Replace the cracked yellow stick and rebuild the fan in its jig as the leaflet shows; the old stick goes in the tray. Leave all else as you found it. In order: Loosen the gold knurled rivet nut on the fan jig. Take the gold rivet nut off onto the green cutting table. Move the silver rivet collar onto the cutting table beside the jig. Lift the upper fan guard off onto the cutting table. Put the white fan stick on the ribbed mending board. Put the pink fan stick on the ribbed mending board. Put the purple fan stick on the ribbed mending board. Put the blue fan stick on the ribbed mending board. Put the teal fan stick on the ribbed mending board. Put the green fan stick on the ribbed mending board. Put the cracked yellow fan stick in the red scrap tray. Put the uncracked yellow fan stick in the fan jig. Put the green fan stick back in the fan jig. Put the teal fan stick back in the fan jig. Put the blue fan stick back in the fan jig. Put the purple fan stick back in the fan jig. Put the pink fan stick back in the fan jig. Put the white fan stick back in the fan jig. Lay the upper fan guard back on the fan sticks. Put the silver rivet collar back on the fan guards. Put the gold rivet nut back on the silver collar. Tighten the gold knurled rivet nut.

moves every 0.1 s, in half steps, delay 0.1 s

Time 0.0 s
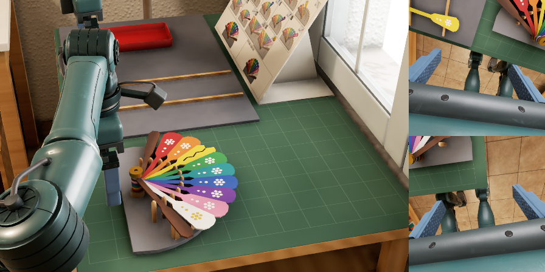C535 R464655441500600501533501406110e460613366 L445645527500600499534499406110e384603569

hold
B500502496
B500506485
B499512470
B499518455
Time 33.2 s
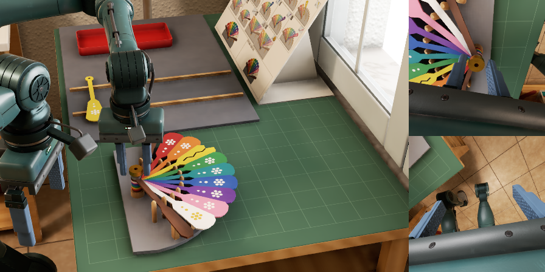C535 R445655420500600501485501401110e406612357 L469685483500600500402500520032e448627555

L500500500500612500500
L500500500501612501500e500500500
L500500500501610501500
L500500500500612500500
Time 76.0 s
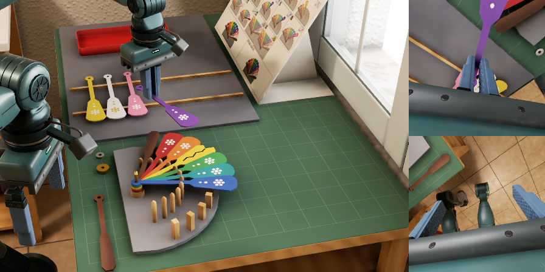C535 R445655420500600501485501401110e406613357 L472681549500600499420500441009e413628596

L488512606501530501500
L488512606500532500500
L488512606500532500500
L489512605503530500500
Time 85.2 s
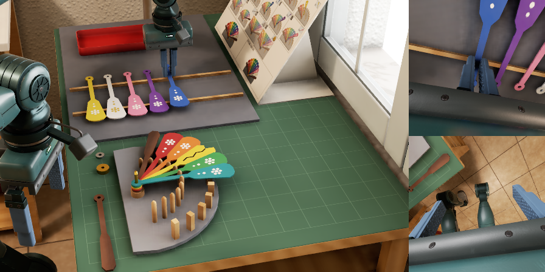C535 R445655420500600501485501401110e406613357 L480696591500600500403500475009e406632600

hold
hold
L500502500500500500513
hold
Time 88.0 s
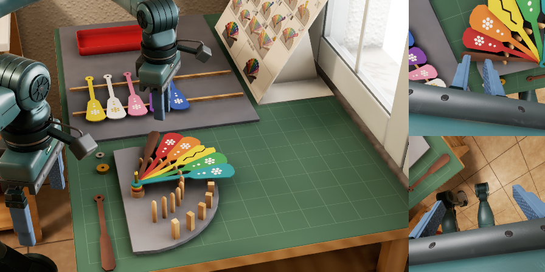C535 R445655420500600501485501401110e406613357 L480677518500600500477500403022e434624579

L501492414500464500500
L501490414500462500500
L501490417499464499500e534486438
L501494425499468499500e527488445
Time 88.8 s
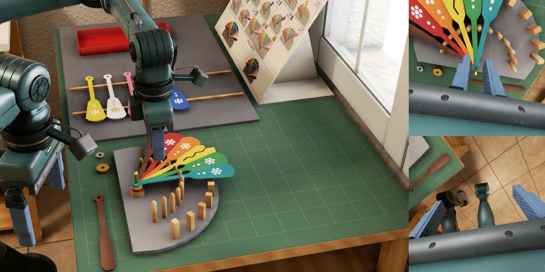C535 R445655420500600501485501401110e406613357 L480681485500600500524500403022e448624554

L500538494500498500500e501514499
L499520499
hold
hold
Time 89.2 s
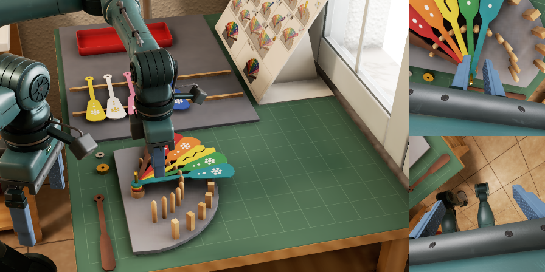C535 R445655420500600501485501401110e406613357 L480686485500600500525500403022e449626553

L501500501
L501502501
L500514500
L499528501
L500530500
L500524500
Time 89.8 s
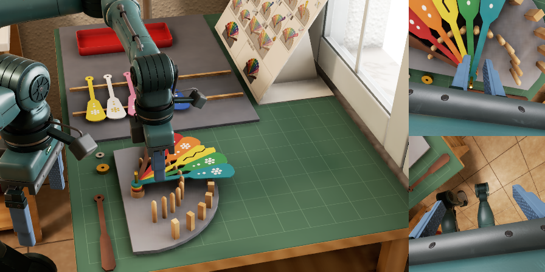C535 R445655420500600501485501401110e406613357 L480689485500600500525500403022e449627553

L500512500
L500504500
L500502500500500500478
hold
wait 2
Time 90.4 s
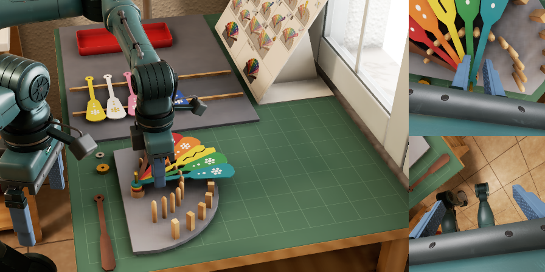C535 R445655420500600501485501401110e406613357 L480692485500600500525500403022e449629553

hold
hold
hold
hold
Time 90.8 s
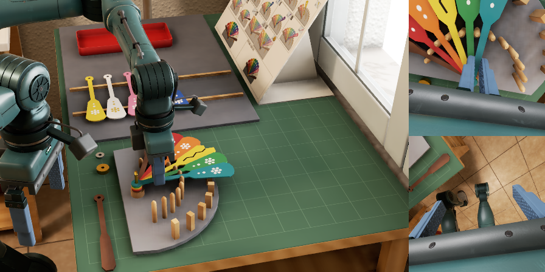C535 R445655420500600501485501401110e406613357 L480692485500600500525500403009e449629553

L500500500
L500488500
L500468500
L501440501500502500500
L501422507500504500500
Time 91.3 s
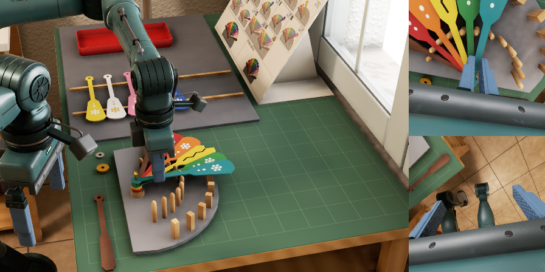C535 R445655420500600501485501401110e406613357 L480689485500600500525500403009e449628553

L503432520500508500500
L504456538500514500500
L507482561501524501500e479488547
L507502575500532503500
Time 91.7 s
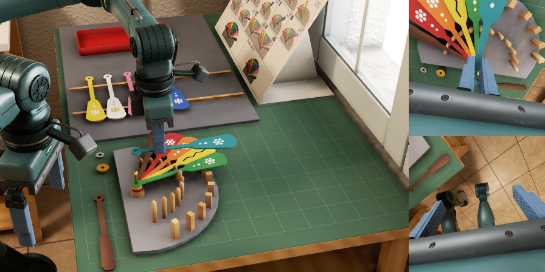C535 R445655420500600501485501401110e406613357 L481674491501600500515500401009e446621560

L509510585500536503500
L509510588500536500500
L509510590500536500500
L509510590501536501500
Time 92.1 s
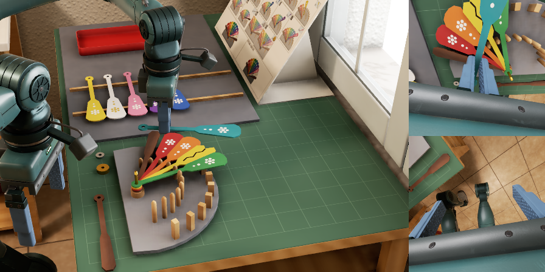C535 R445655420500600501485501401110e406613357 L482676510500600499489499401009e438624573

L510510589503536500500
L509510588501538499500e461500545
L509510588500538500500
L510508589500536500500
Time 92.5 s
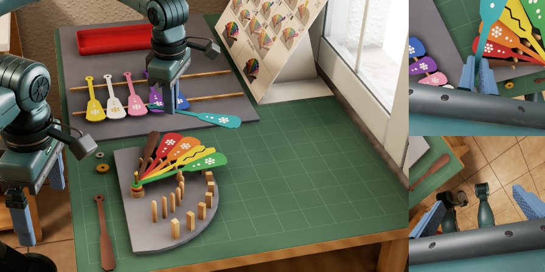C535 R445655420500600501485501401110e406613357 L485679529500600500461500408009e430625583

L509510590501536501500
L509510590501538501500
L509510588500538500500
L509510588500538500500
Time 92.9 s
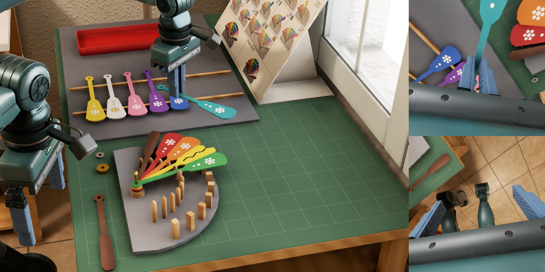C535 R445655420500600501485501401110e406613357 L486680547500600500440500420009e424627589

L509508588500536500500
L510508589501536501500
L510510589503538500500e484498510
L508510589501538499500
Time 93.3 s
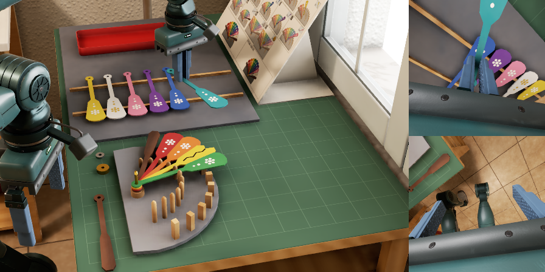C535 R445655420500600501485501401110e406613357 L489683569499600499418499442009e418628593

L510508589500536500500
L509510585500534500500
L507518572500532500500
L506528557501524501500
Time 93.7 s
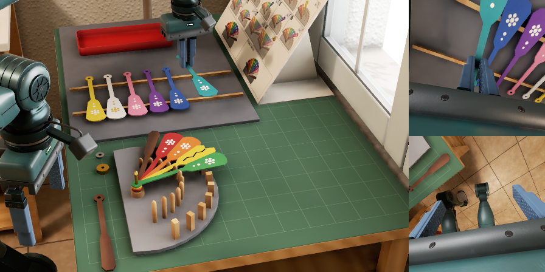C535 R445655420500600501485501401110e406613357 L491685585500600499407500463009e416629594

L504544530503514500500
L500556511501506499500
L499548504
L500528503
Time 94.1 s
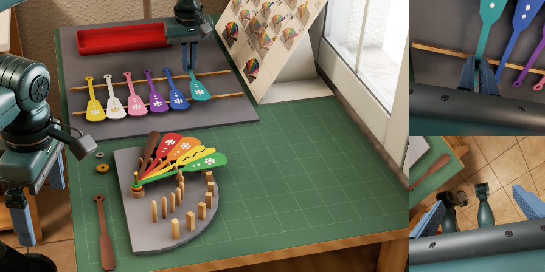C535 R445655420500600501485501401110e406613357 L491695593500600500403500475009e417633594

L501512499
hold
hold
hold
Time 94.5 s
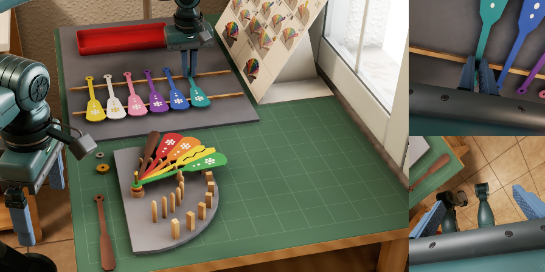C535 R445655420500600501485501401110e406613357 L492697594500600500403500475009e417633594

L499504499500500500513
hold
hold
hold
L497496500
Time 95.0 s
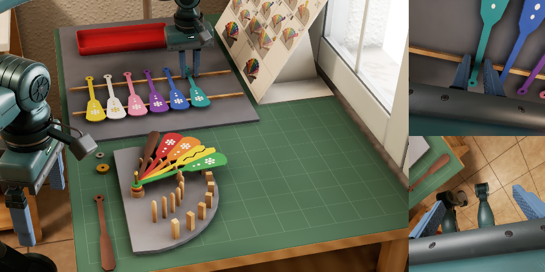C535 R445655420500600501485501401110e406613357 L492697594501600500403501475021e417633594

L497482500
L500460494500498500500
Re501500501 L498442484500492500500e499478501
L497446469500484500500
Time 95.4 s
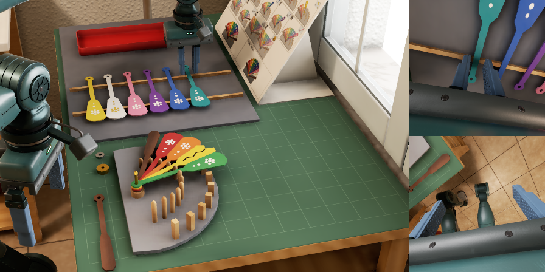C535 R445655420500600501485501401110e406613357 L491693593500600500403500475022e416632594

L495466453500478500500
L494484441500472500500
L493490431500466500500
L491492427500464500500
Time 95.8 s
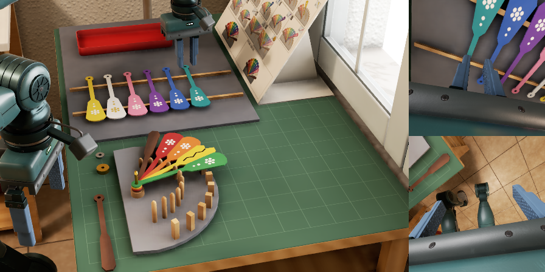C535 R445655420500600501485501401110e406613357 L490685582500600500410500456022e416629595

L491492427500464500500
L491492427500464500500
L493492425497464500500e517494489
L491492427497464500500e518490487
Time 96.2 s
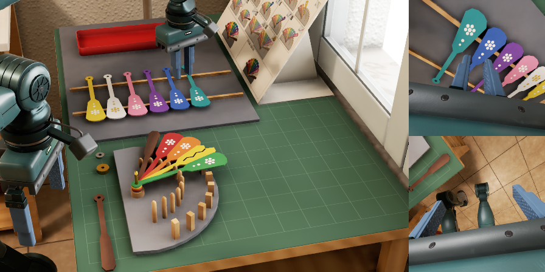C535 R445655420500600501485501401110e406613357 L488683566500600501425501434022e419628593

L493492425500462500500
L491492427500462500500
L491492427500464500500
L491492427500464500500
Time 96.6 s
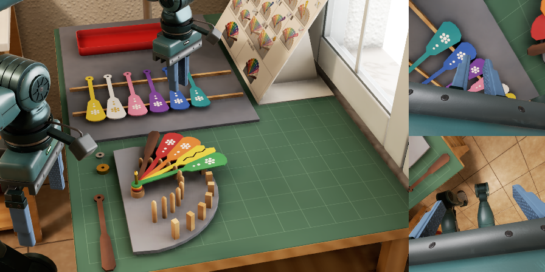C535 R445655420500600501485501401110e406613357 L486681549500600500447500415022e424627589

L491492427499464499500
L491492427499464499500e530492473
L491492427499464501500e530486470
L491492427499464501500
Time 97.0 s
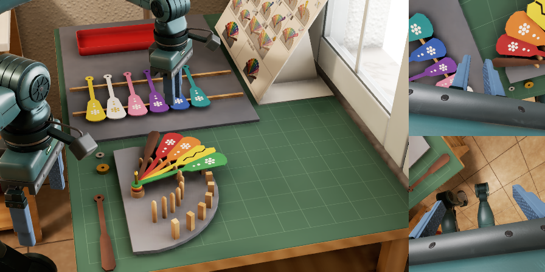C535 R445655420500600501485501401110e406613357 L484679533500600500471500404022e430625583

L493490425499464499500
L494490426499464499500
L491492427500462500500
L491492427500462500500
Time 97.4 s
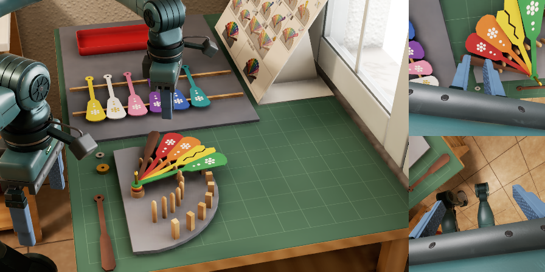C535 R445655420500600501485501401110e406613357 L482677517500600500499500400022e437624575

L493492428499464499500
L491492427499464499500e528488455
L491492427500464500500e528486449
L493496431500466500500e525490449
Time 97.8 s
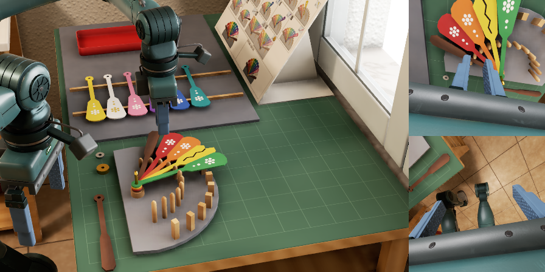C535 R445655420500600501485501401110e406613357 L480675501500600500527500404022e444622564

L493502439500470500500
L495518453499478499500
L496544470499486499500
L498556484500492500500
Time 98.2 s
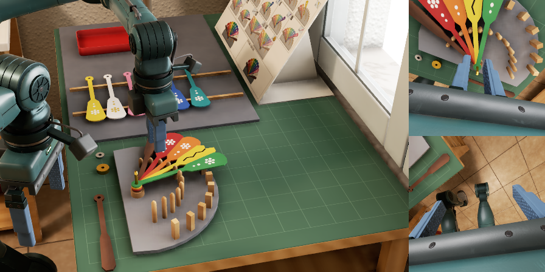C535 R445655420500600501485501401110e406613357 L479678488500600500545500411022e447623556

L500548494
L499530499
hold
hold
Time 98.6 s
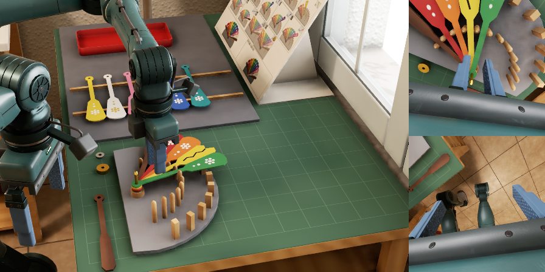C535 R445655420500600501485501401110e406613357 L479686487500600500547500412022e448627555

hold
L501514501
L501528501
L500532500
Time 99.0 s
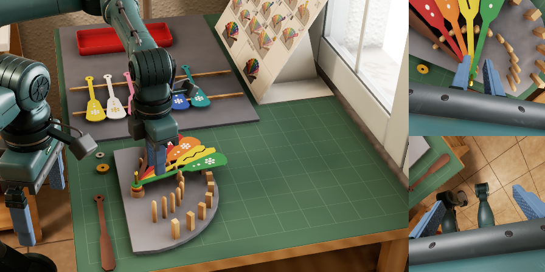C535 R445655420500600501485501401110e406613357 L479689487500600500547500412022e448628555

L499524499
L500514500
hold
L500502500500502500478
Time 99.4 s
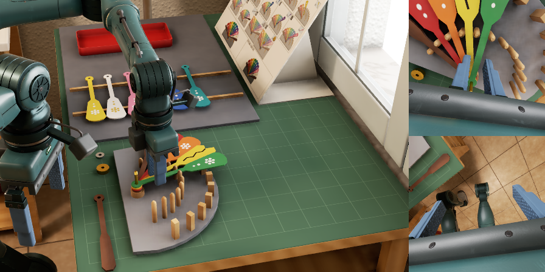C535 R445655420500600501485501401110e406613357 L479693487500600500547500412022e448630555

hold
hold
hold
hold
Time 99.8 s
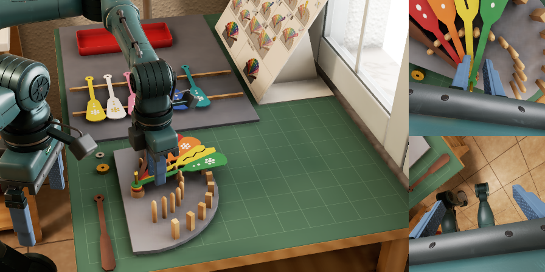C535 R445655420500600501485501401110e406613357 L479693487500600500547500412015e448630555

hold
L500500500
Re500500500 L501488501e499488501
L501470501e499478501
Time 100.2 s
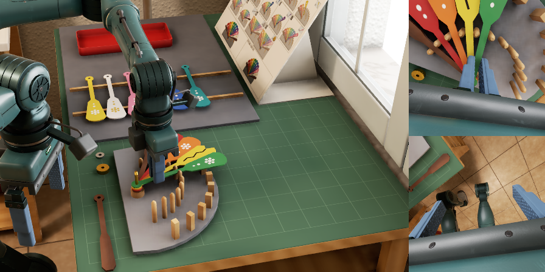C535 R445655420500600501485501401110e406613357 L479692487500600500547500411009e448629555

L501440501
L501420504
L504430516500508500500
L507454530500516500500
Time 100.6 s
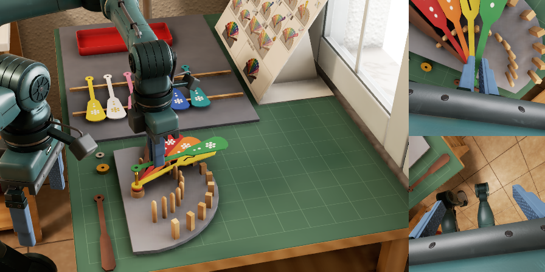C535 R445655420500600501485501401110e406613357 L479679488500600500546500411009e447623557

L510478549500524500500
L515496565500530500500
L516506572501534501500
L516508575501534501500e475502545
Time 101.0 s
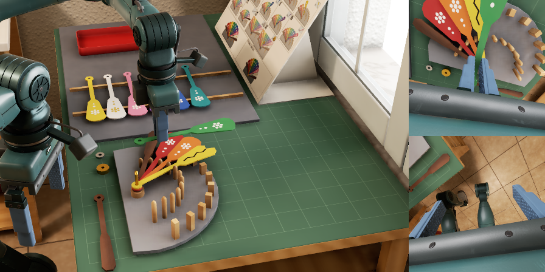C535 R445655420500600501485501401110e406613357 L482675500501600500527499404009e443623566

L517510576501534501500
L516508578500536500500
L516508578500538500500
L517508576500538500500
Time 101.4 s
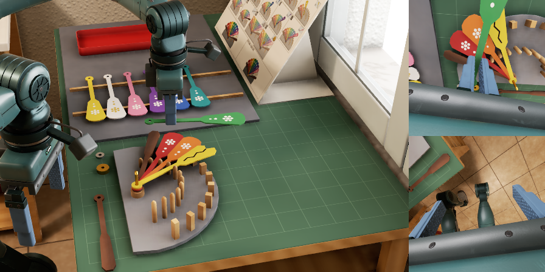C535 R445655420500600501485501401110e406613357 L485677517500600499501499400009e436624576

L517508576501536501500
L517508576501536501500
L517510576500536500500
L517510576500536500500e475500526
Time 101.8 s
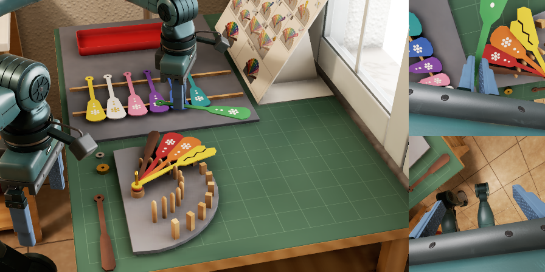C535 R445655420500600501485501401110e406613357 L489678533500600500473499404009e431627582

L516508575501536499500
L517506576501538499500
L517508576501536501500
L517508576501536501500
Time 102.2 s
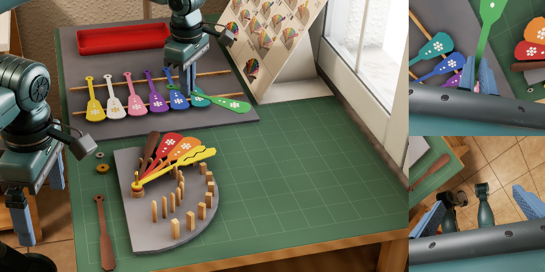C535 R445655420500600501485501401110e406613357 L493680550500600500448500415009e427627587

L516508578500538500500
L516508575500536500500
L517508576500536500500
L516508575500536500500
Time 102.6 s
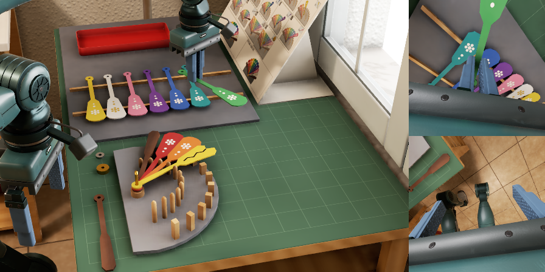C535 R445655420500600501485501401110e406613357 L497682567500600499426499432009e425629588

L516508578501536499500e500496500
L517508576503538500500
L517506573501536501500
L517510573500536500500
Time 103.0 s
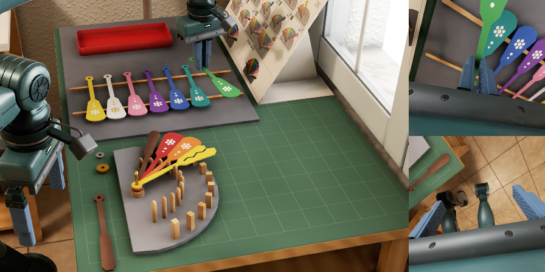C535 R445655420500600501485501401110e406613357 L501684584500600500411500455009e426629587

L514518562501530499500
L509528548501522499500
L506544525500514500500
L503554511
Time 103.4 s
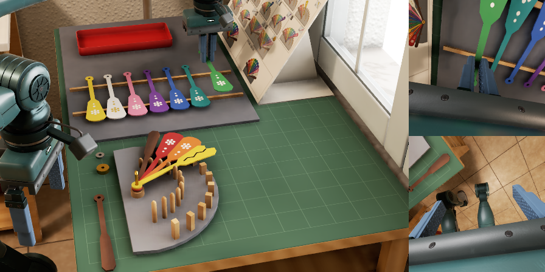C535 R445655420500600501485501401110e406613357 L503689596500600499404500474009e429632584

L503544503
L500528500
L499512499
hold
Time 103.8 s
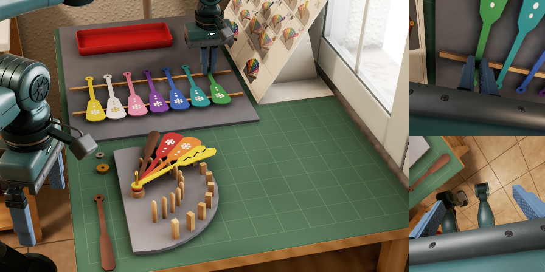C535 R445655420500600501485501401110e406613357 L504697597500600499403500475009e430635583

L500502500501502501500
hold
hold
L500502500500500500513
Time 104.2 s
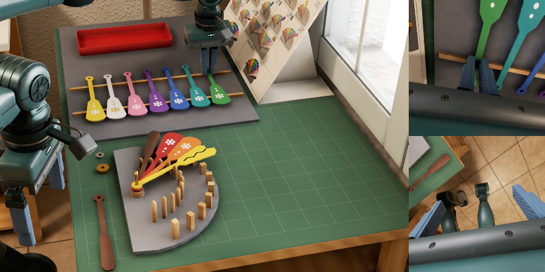C535 R445655420500600501485501401110e406613357 L504697596500600499403500475009e430635583

hold
hold
hold
L501500501
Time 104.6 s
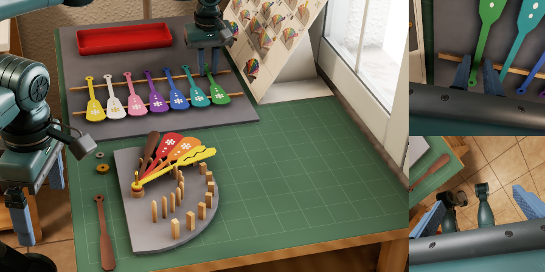C535 R445655420500600501485501401110e406613357 L503697596500600499403500475022e430635584

L501488501
L500472500
L497452492500494500500
L496444482500488500500
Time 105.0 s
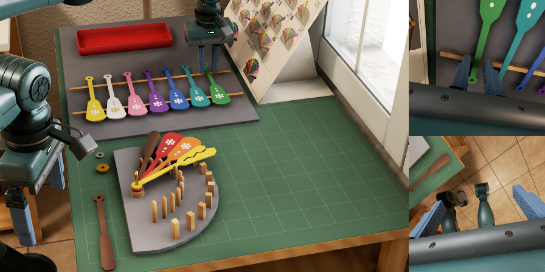C535 R445655420500600501485501401110e406613357 L503693596500600499403500475022e429632584

Re501500501 L493456465500482500500e486474514
L490476453500476500500
L487488442500468500500
L486492438500464500500
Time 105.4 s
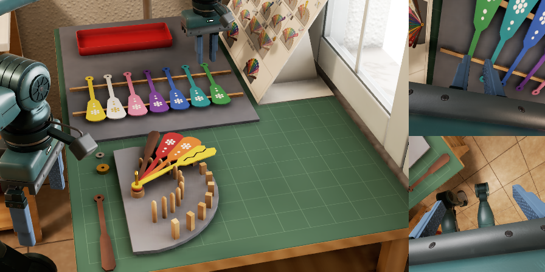C535 R445655420500600501485501401110e406613357 L502685589500600500407500463022e427629587

L484492436500464500500
L484494436500466500500
L484494436500464500500
L484492434499464499500
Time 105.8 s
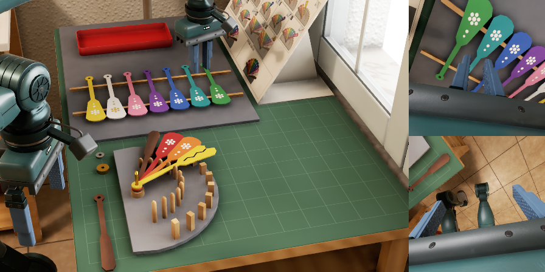C535 R445655420500600501485501401110e406613357 L498684576500600500420500440022e424629589

L485492435499464499500
L485494435499464501500e507490493
L484494434499464501500
L484492434499464499500
